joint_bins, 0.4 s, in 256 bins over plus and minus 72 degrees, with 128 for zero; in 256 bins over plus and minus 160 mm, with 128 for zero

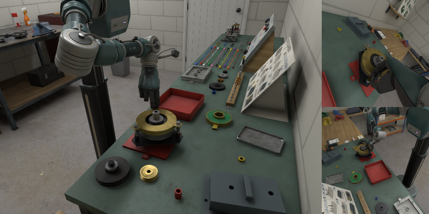R joints 67 52 -97 133 41 -113 145, 380 -199 120, 0 0 -100, 45 -89 0, 7, tips 15 36 124, 24 57 126, 6 58 125, -10 40 64, -21 39 57. Torso joints 824. Base. Camera 713 -848 534, -37 78 -51, 91 42 -2

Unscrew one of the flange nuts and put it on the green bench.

135 143 114 139 104 156 89 0 128 129 128 128 128 128 127 127 128 128 128 126 128 128 126 128 128 128 128
